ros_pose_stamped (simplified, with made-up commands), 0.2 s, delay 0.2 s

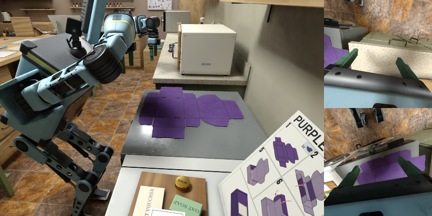R 363 42 213, 0 0 -100, 0 100 0, 110. L 395 477 156, 0 0 -100, 0 100 0, 110. Base. Camera 683 -836 491, -15 87 -48, 98 17 0
right_pose: {position: {x: 0.3633, y: 0.0419, z: 0.2126}, orientation: {x: 0.000, y: 1.000, z: 0.000, w: 0.000}}
right_gripper: {position: 0.1100}
left_pose: {position: {x: 0.3954, y: 0.4768, z: 0.1563}, orientation: {x: 0.000, y: 1.000, z: 0.000, w: 0.000}}
left_gripper: {position: 0.1100}
base: {forward: 0.0000, left: 0.0000, turn_left: 0.000}

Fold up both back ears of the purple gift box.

right_pose: {position: {x: 0.3984, y: 0.0194, z: 0.1785}, orientation: {x: -0.002, y: 1.000, z: 0.006, w: 0.001}}
right_gripper: {position: 0.0690}
left_pose: {position: {x: 0.4077, y: 0.4743, z: 0.1782}, orientation: {x: -0.024, y: 0.993, z: -0.093, w: 0.063}}
left_gripper: {position: 0.0616}
base: {forward: 0.0000, left: 0.0003, turn_left: 0.000}
